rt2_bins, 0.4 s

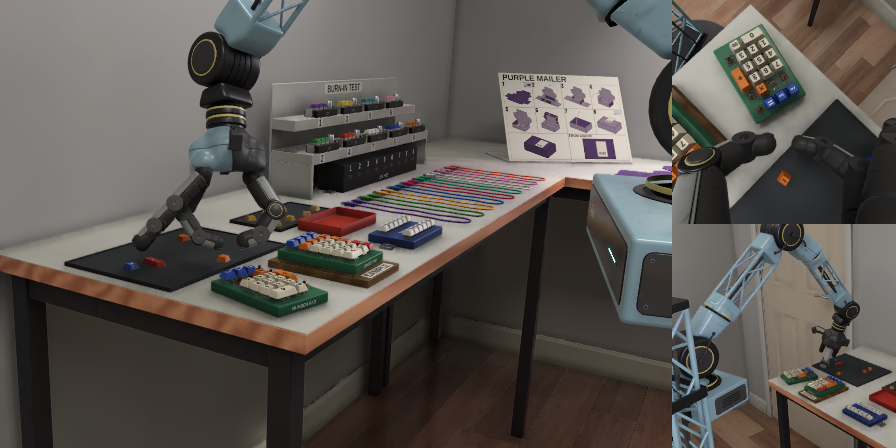R 665 -88 41, -17 34 -93, 90 44 -1, 18, tips 0 -22 158, 30 124 157, 0 19 160, -30 125 157. Camera 286 900 340, 21 -95 -24, -97 -23 4

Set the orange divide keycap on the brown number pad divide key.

0 134 115 127 129 128 185 226 128 128 128 128 128 128 128 128 128 128 128 128
